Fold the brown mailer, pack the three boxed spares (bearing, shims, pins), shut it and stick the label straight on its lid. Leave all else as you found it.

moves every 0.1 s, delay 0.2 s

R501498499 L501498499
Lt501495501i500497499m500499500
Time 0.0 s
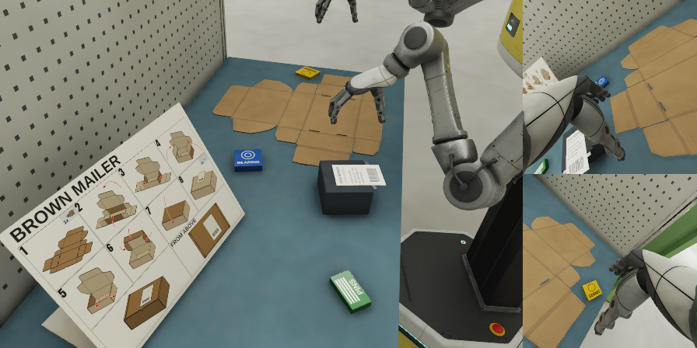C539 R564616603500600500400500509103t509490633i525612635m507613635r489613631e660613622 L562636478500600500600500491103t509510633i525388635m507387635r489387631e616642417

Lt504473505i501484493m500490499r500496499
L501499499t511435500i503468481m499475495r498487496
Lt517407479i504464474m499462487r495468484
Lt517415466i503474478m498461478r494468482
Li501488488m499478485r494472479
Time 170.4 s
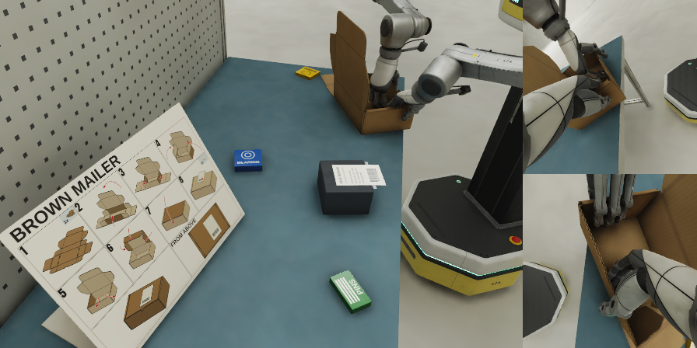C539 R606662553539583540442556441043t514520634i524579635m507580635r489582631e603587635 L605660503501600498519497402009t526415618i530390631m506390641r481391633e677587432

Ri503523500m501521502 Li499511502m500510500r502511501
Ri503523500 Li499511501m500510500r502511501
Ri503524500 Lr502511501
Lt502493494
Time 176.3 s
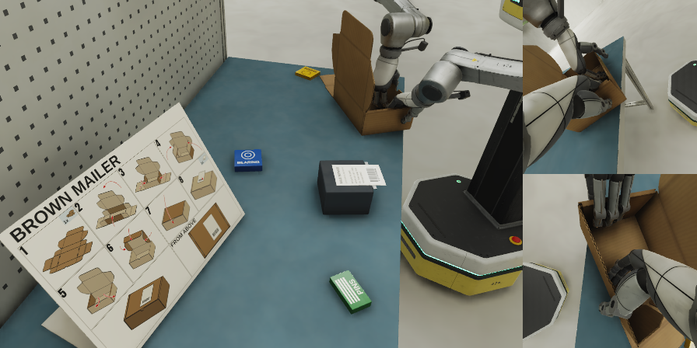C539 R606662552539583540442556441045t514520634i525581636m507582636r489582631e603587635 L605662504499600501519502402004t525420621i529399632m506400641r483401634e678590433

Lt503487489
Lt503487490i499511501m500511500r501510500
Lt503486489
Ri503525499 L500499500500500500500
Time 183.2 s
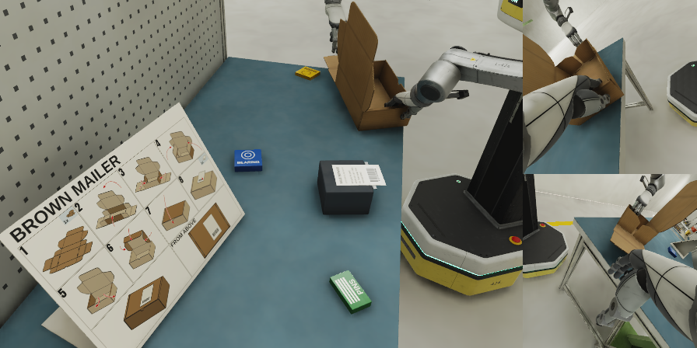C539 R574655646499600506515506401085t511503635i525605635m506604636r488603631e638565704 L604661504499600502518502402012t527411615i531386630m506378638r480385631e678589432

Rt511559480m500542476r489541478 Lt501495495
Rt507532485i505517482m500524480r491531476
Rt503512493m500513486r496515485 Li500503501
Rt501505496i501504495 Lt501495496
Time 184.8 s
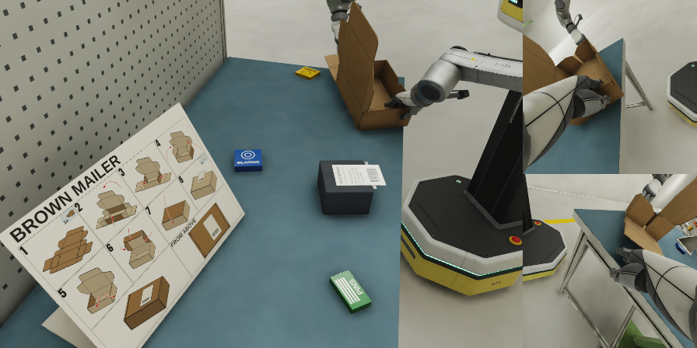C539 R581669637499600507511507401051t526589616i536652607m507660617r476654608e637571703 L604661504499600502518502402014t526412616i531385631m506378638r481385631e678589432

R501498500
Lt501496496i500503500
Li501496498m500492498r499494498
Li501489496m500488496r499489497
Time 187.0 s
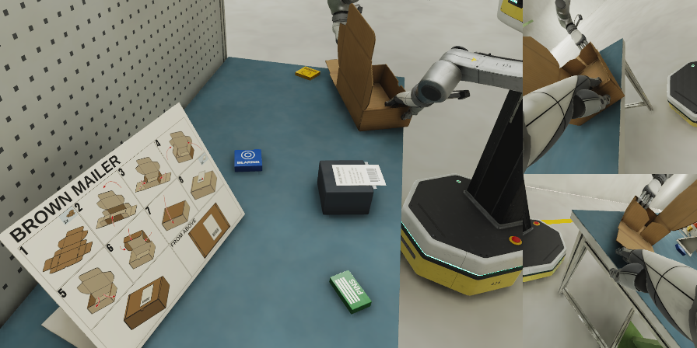C539 R581669636499600507511507401052t526588616i536652608m507661616r476654608e636572702 L605661504499600502518502402025t526412616i532375627m506366634r480375628e679589432

L503511494i501493497m500494497r499494497
Lt500501500i501494497
L502501498t500500499i502491494m500491495r499491494
L502500498t500501500i501493495m500492495r499493495
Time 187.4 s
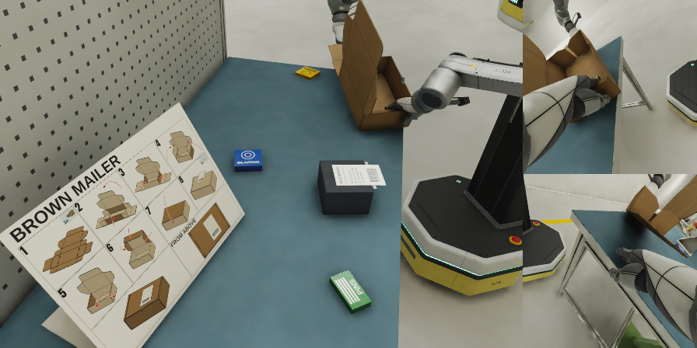C539 R581669636499600507511507401052t526588616i536652608m507661616r476654608e636572702 L605665502499600503518503402032t526412616i534366623m506360631r478367624e680591432

L502499498i501493494m500491493r499491494
L501497498i501495496m500496496r499493495
L501494498m500499499
L502489498i500499500r500499499
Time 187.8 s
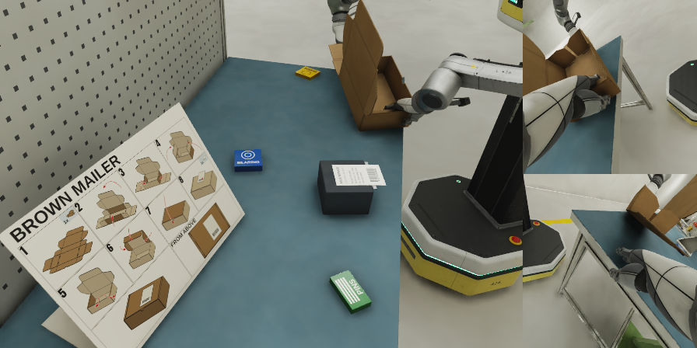C539 R581669636499600507511507401052t526588616i536652608m507661616r476654608e636572702 L605665502499600503518503402043t526412616i535357616m506349624r477356617e680591432

L502481499t500499500i500502502r500501501
L501473500t501497498i500499500m500501501r500499499
L501467500i500501501m500503502r500501501
L501467500t501495496i499504502m500506504r500504503
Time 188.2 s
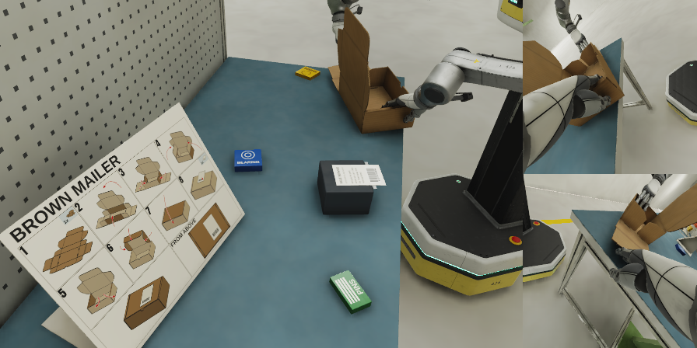C539 R581669636499600507511507401052t526588616i536652608m507661616r476654608e636572702 L606660501499600502518502402045t526414618i535356615m506349624r477354616e680589431

Rr500500499 L501479500t501495496i499507505m500509506r501507506
L501491500t501496496i499506504m500511507r501508506
Lt500502501i500501501m500495497r500502501
Lr500499499
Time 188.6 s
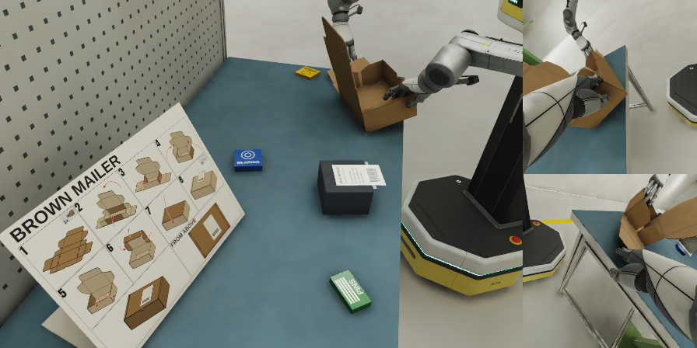C539 R581669636499600507511507401052t526588616i536652608m507661616r476653609e636572702 L606650501499600502518502402035t527410614i535360618m506357629r477359619e681584429

Rr500502498 L501500500t499503503
L501505500i500499499m500496497r500498499
L501511499i500498498m500497498r500498499e496506504
L501515499t500499499
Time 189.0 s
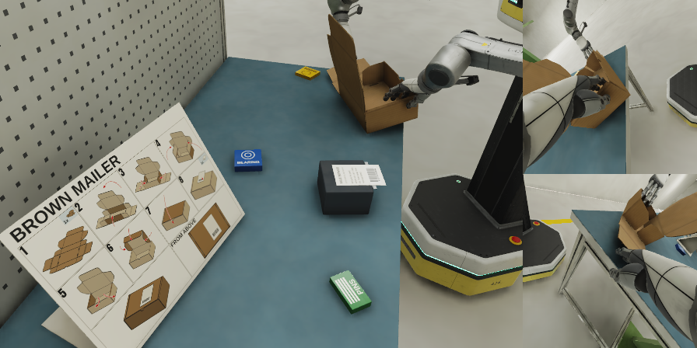C539 R581669636499600507511507401052t526588616i536652608m507661616r476654608e636572702 L606650502499600502518502402041t526412616i535360619m506351626r477359619e681584429

Rr500500501 L501516498i500498499m500498498r500499499
L502516498r500499499
Rr500499501 L502513496i500499499m500499499r500499498
Ri500500499 L503508493r500499499
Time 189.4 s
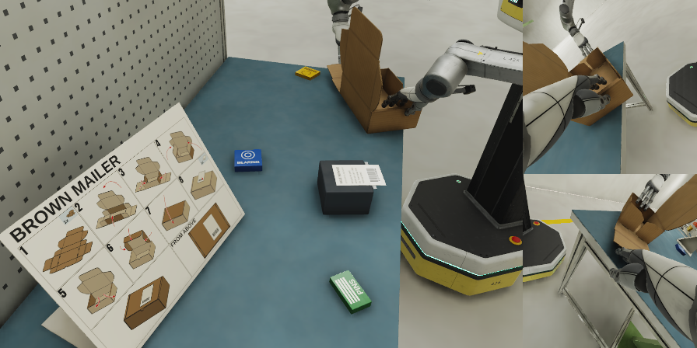C539 R581669636499600507511507401052t526588616i536652608m507661616r476655607e636572702 L606657501499600502518502402043t526412616i535358617m506348623r477357618e680586430

L503502491i500499499m500499499r500498499
L502496491
L502491492
L502484494
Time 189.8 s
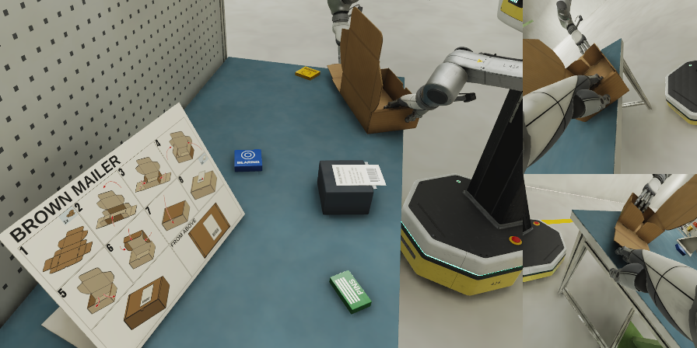C539 R581669636499600507511507401051t526588616i536652608m507661616r476654608e636572702 L606660498499600502518503402043t526412616i535357616m506347622r477355617e682588430

L502476496
L502468498m500500501r500501500
L501467500
L501478500
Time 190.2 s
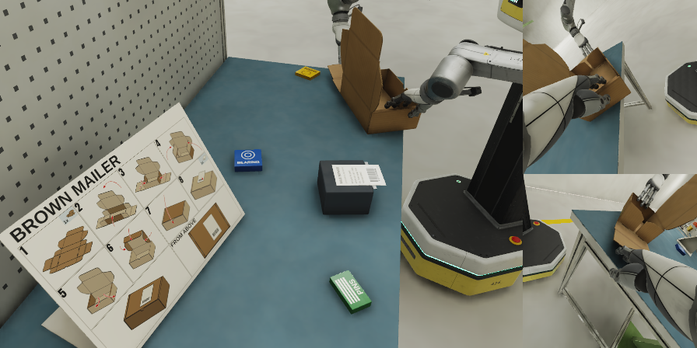C539 R581669636499600507511507401051t526588616i536652607m507661616r476654608e636572702 L607653496499600502518502402044t526412616i535357616m506346622r477355617e683585428

Lm500501500
hold
hold
L495495516493498499500i500503502m500502501r500503503
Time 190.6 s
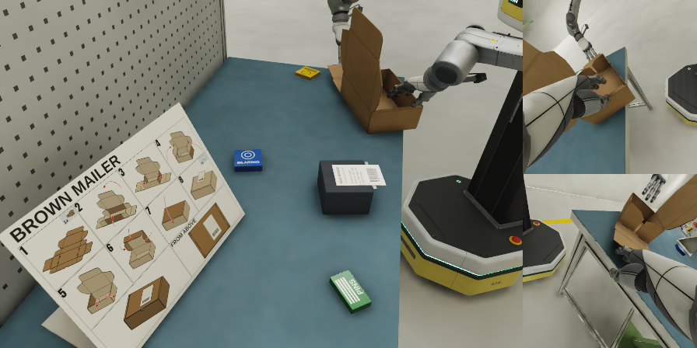C539 R581669636499600507511507401051t526588616i536652607m507661616r476654608e636572702 L607646496499600502518502402043t526412616i535357616m506347623r477356617e684580427

Ri500501500 L489492533487497497500i500501501r500502502e462493520
L485491543484497497500t500498499i500504503m500506504r500504503
L485495541485497497500t501496497i499506504m500508506r501505503
L488506535489498498500t501496496i499508506m500512508r501508505
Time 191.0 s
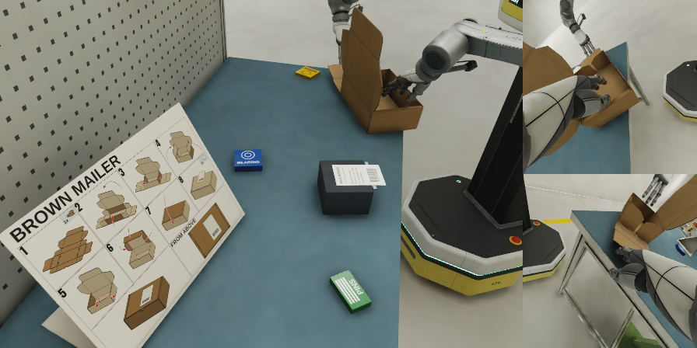C539 R581668636499600507511507401052t526588616i536653607m507661616r476654608e636572702 L604645504502600491520491403042t526412616i535358617m506349624r477358619e676579431

Ri500499500 L492518528493499499500t500498498i499508505m500511507r501508505
L495526520496499500500t500499498i499507504m500508504r501507505
Ri500500499 L497527515498500501500t499504504i500501500m500496498r500501500
L499527509499500501500i500498499r500498499
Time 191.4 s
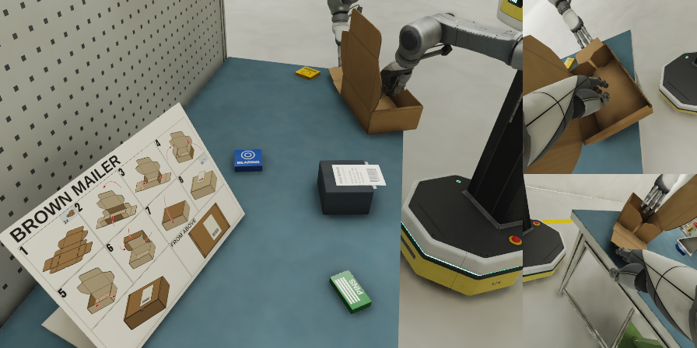C539 R581669636499600507511507401051t526588616i536651608m507661616r476654608e636572702 L598649517506597476522476406027t527408612i534368623m506362632r478367624e661580442

Ri500501499 L500525504
Ri500501499 L501523500m500499499
L502521499
Ri500501499 L502513499
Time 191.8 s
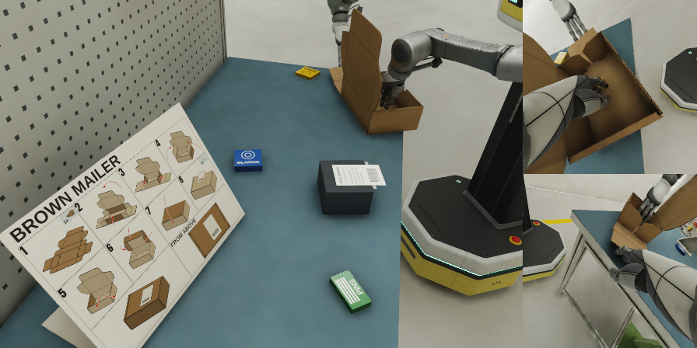C539 R581669636499600507511507401051t526588616i536652607m507661616r476654608e636572702 L597660520506597475523474406033t526412616i533367623m506357630r478365624e658587447

L503512499
hold
hold
R508499487 L502508500
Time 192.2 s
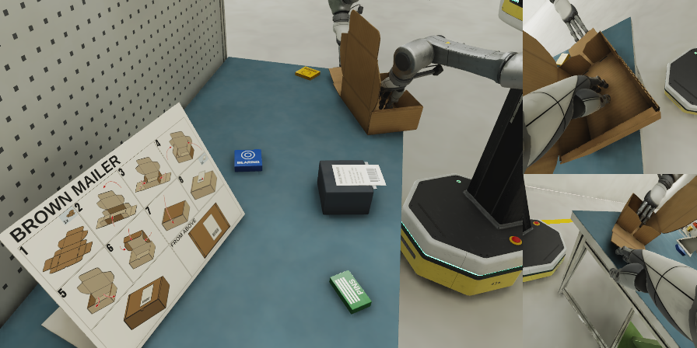C539 R582668636499600507511507401051t526588616i536652608m507661616r476654608e636572702 L597663520503598480524479405034t526412616i533367623m506356628r478365624e660590447

R516499474500499500500i500501499 Lm499502502
R518498466 Lm498502502
R514496465499499500500i501502499
R510493465497500500500e490505491
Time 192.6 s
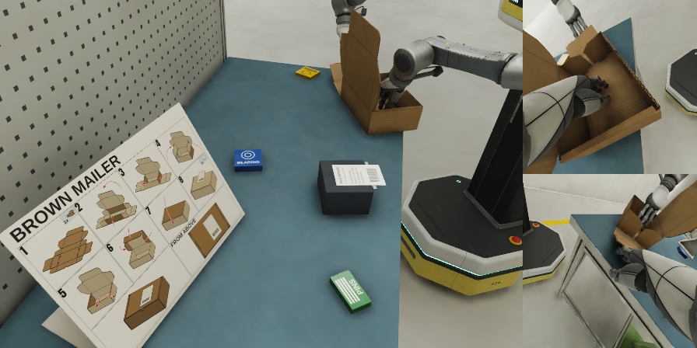C539 R586669629499600507512507401052t526588616i536652607m507661616r476654608e636572702 L597663520503598481523480405034t526412616i533367623m507357629r478365624e660591446

R508489467494500499500e492503493
R505484474489500499500 Lm498502502
R503480480485499498500
R501474484484498498500i499500500 Lm497502502
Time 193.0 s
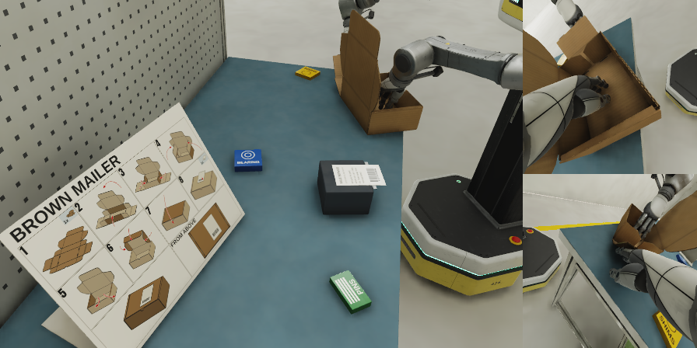C539 R590666616500600501512501401052t526588616i537653607m507661616r476654608e633573699 L597663520503598481523481405034t526412616i533367623m507357629r478365624e660591446

R500471485484497498500m500505494 Lm497503502
R501473480486498498500m499506493
R503478474488499498500m499506492
R505484468491500498500m499507491e492508492
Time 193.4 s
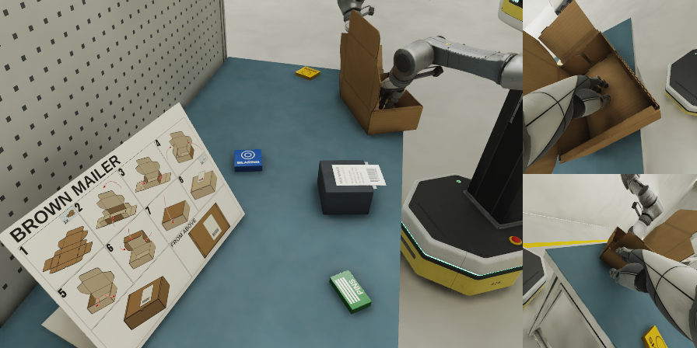C539 R590656608502598480515480403051t526588616i536652607m507660617r476654608e635574701 L597663520503598481523481405034t526412616i533367623m506356629r478365624e660591446

R507489465493500498500m500507490
R507496464495500499500m500507490
R506504466496500500500m500506491
R506513469499500500500m500505491 Lm497504502
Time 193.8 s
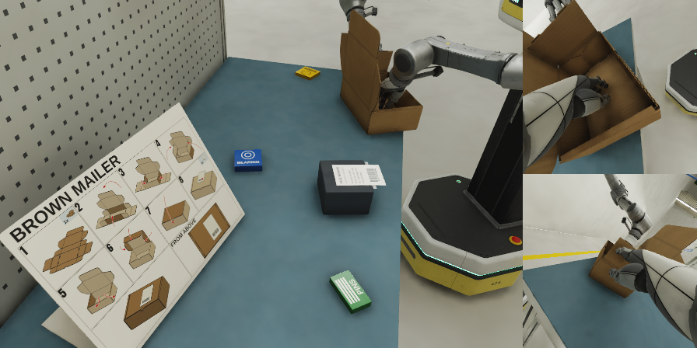C539 R593650594505595469515468406053t526588616i536652607m506664613r476654608e632577698 L597663520503598481523480405034t526412616i533367623m506356629r478365624e660591446

R505520474502500500500m500506490
R504522482507500501500e482503480
R502520491512499502500m501500498
R499513499514499503500m501495507
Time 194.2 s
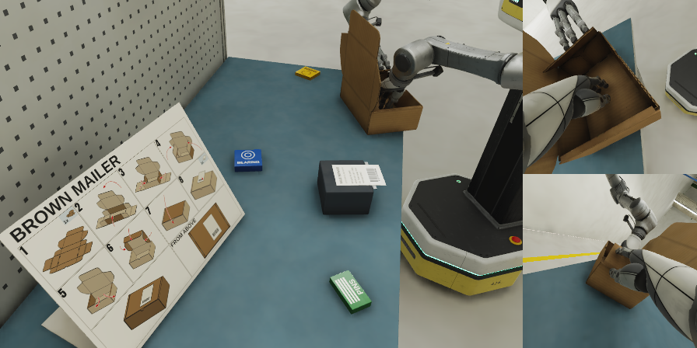C539 R595656583506595468514468406056t526588616i536653607m506670604r476654608e627582692 L597663521503598481523480405034t526412616i533367623m506357629r478365624e660591446

R497507503513498503500i501501499m500494510
R497503503509499502500i500500499m500494509 Lm498504503
R499501502505500501500t500501499i500498501m500495507r500498502 Lm498505503
R500501501503500500500t501503498i499496504m500494507r500495505
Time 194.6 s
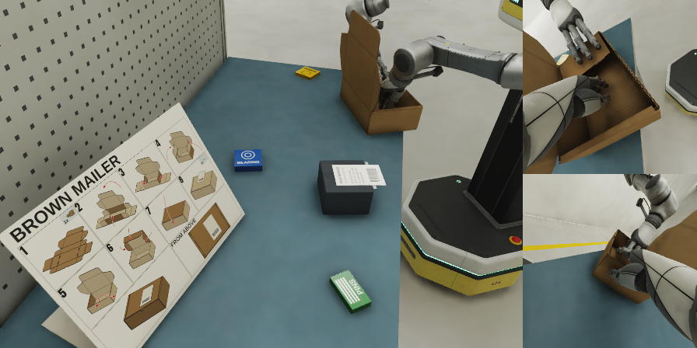C539 R594661583503599484517484403055t526588616i536654606m506666610r476655607e621578686 L597663520503598481523480405034t526412616i533367623m506356629r478365624e660590446

R500500501503500500500t501504496i499496504m500494506r501495505
R500500501503500501500i499496505m500493506r501494506
Ri500498502m500497503r501496504 Lm498506504
R500500500502500500500t501504496i500498502m500498502
